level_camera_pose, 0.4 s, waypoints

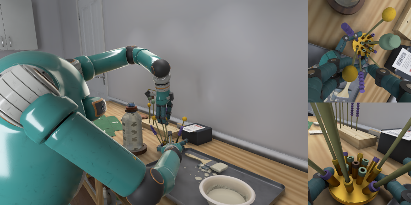R 70 413 963, 6 21 98, 99 -14 -3, 85, tips 0 -50 148, 12 76 146, -12 29 147. L 45 265 903, 9 95 30, 46 -31 83, 24, tips 0 21 145, 12 -20 147, -12 -20 146. Base. Camera 447, -1 21 98, 100 3 0
R517603491506521598599486497085t500500500i500500500m500500500 L511566476509595530546469583024t500500500i500500500m500500500 B500500500

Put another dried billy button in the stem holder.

R517603491506522597599486497070t500504500m500487496 L510564473509595530546469583024t500501500
